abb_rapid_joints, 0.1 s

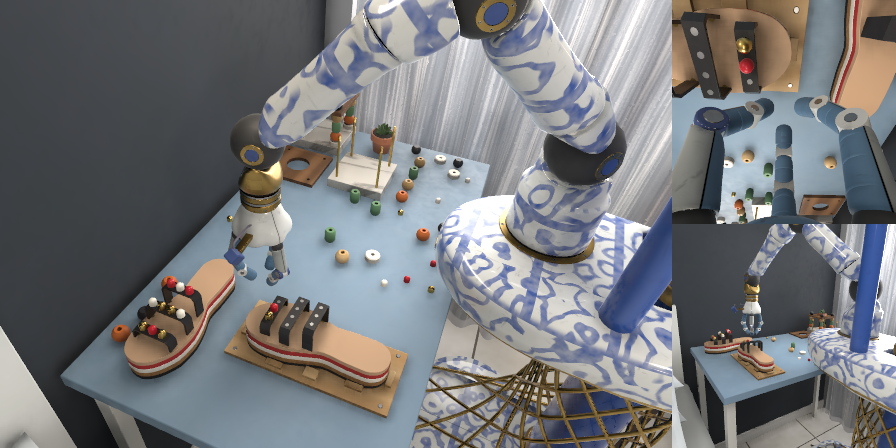R joints -48 41 -19 98 18 44 43, 468 268 895, 0 0 -100, 92 -40 0, 24, tips 0 -20 146, 18 10 147, -18 10 147. Torso joints 564. Base. Camera 145 742 1490, 29 -70 -65, -90 -43 6
MoveAbsJ [-47.7,41.1,-19.4,98.1,18.4,43.7,42.6], vmax, fine, tool0;
g_MoveTo 24.2;
Set_thumb [0.0,-19.8,146.4];
Set_index [17.6,10.1,147.0];
Set_middle [-17.5,10.0,147.0];
Set_torso [564.4];
Set_base [0.0,0.0,0.0];

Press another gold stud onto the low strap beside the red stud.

MoveAbsJ [-40.2,44.5,-17.8,94.1,17.8,44.1,34.1], vmax, fine, tool0;
g_MoveTo 23.9;
Set_thumb [0.0,-19.6,146.4];
Set_index [18.0,10.4,147.2];
Set_middle [-17.7,10.2,147.3];
Set_base [0.1,0.2,0.0];
